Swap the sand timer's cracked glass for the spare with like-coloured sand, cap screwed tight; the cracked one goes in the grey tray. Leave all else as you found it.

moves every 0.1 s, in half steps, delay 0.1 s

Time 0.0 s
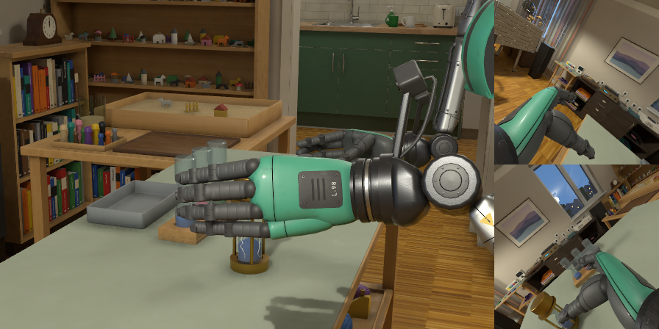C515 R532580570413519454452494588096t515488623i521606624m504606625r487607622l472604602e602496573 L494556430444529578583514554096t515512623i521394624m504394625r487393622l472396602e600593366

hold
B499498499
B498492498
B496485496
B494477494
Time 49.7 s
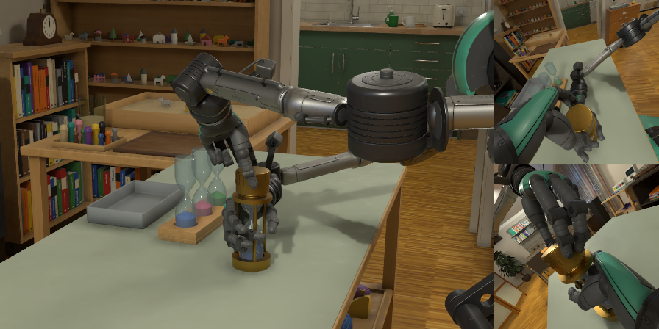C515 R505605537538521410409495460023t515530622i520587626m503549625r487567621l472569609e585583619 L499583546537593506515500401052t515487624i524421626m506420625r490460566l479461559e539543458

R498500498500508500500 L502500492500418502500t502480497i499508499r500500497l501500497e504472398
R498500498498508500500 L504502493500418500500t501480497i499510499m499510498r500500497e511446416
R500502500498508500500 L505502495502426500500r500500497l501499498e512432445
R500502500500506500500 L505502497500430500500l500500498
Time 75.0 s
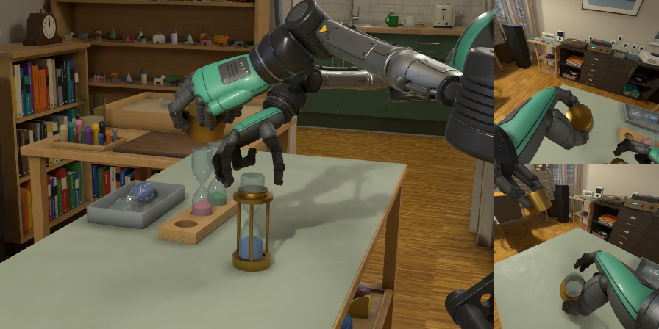C515 R501585547508583445402498483070t515504624i524589625m506590625r490540563l479539558e585554634 L483551509479573565595500531050t515486624i524421625m506421625r490457556l478459551e556532410

R500494502r500500502l500500501
R499490506r500500502
R500484510
R497468522
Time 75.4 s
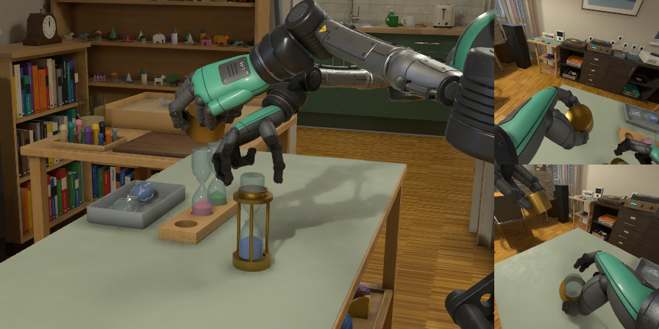C515 R501584547508583445401498483070t515504624i524589625m506589625r490540565l479539560e585553634 L483551509479573565595500531050t515486624i524421625m506421625r490457556l478459551e556532410

R494456534494498499500
R493482541475496492500
R490518543456492488500
R488548536444492485500
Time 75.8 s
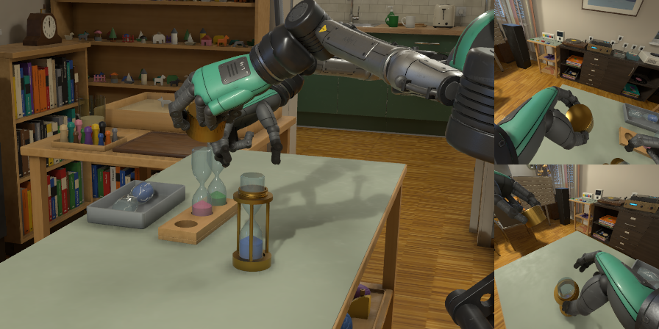C515 R500578553511578438402499481070t515504624i524589625m506589625r490540566l479539560e588551636 L483551509479573565595500531050t515486624i524421625m506421625r490457556l478459551e556532410

R488562528440494486500e504546491
R489566522441494487500
R490560516447494488500
R493544511459496491500
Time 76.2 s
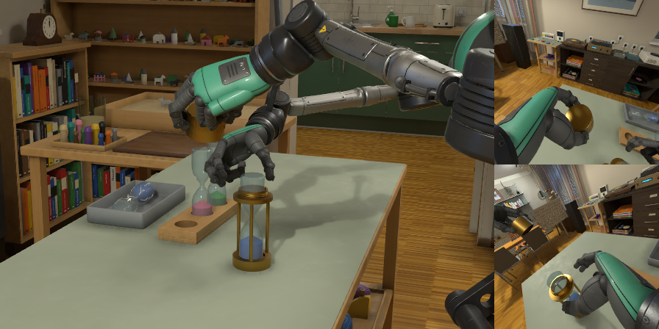C515 R497589559522544413403500476070t515504624i524589625m506589625r490540566l479539560e590560634 L483552509479573565595500531050t515486624i524421625m506421625r490457556l478459551e556532410

R498530508473496494500e496556470
R501514504486498497500
hold
hold
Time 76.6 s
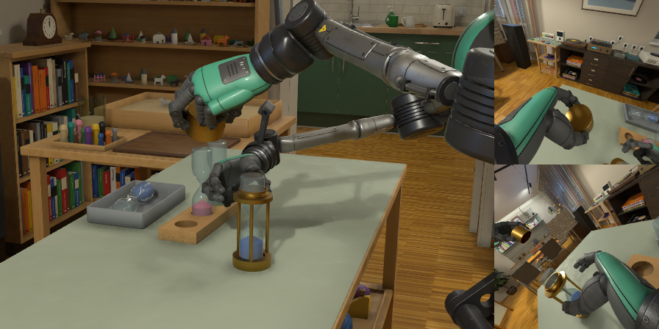C515 R497595561525522406403500474070t515504624i524589625m506589625r490540566l479539560e589572628 L483551509479573565595500531050t515486624i524421625m506421625r490457556l478459551e556532410

R500500498
hold
Rt500499500i499503500m500501500r500500501
Rt500494501i499508501m500505501r500497512l500499504
Rt500488500i498513500m499511501r498512541l501500525
Rt500486499i498513499m498514500r496546554l497523546
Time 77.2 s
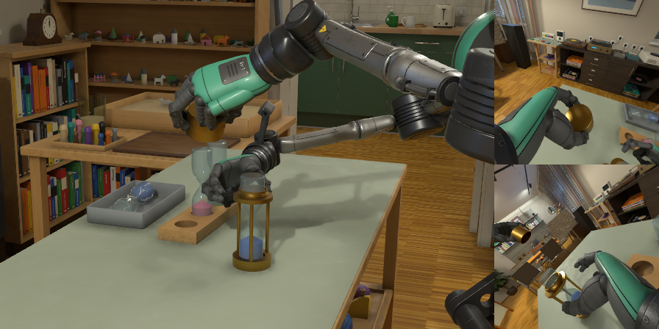C515 R496596561525523406403500474075t515502625i523593626m506591625r490539568l479539560e589572628 L483551509479573565595500531050t515486624i524421625m506421625r490457556l478459551e556532410

Rt500490498i498508498m498512499r496565542l492558540
Rr499555516l492560519
Rr501525500l496543497
Rr501510498l500515495
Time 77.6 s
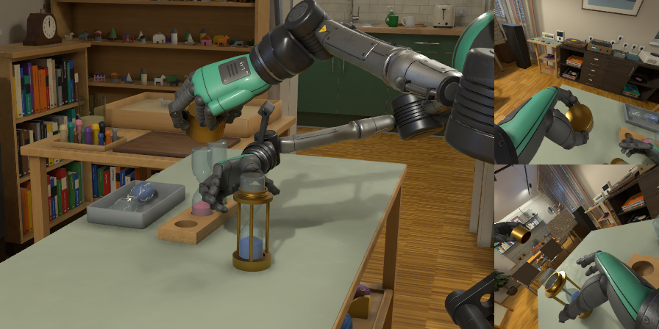C515 R496596561525523406403500474096t515488623i521603625m504606625r487600623l472593607e589572628 L483551509479573565595500531050t515486624i524421625m506421625r490457556l478459551e556532410

R500500498t500502500i500498500m500497500r500500499l501489503 Lt502478496i498511498m501511497
R505508489500502500500t500504501i500496500m500494500r500496500l501487505e507512495 L503500503498498500500t502476496i498512498m500512497
R508516475500504500500t500507501i500497500r500496500l500502500e514522491 L505504507
R514520458500506500500t500508501i500501499m500494500r500495500l500506499 L508506512497496497500
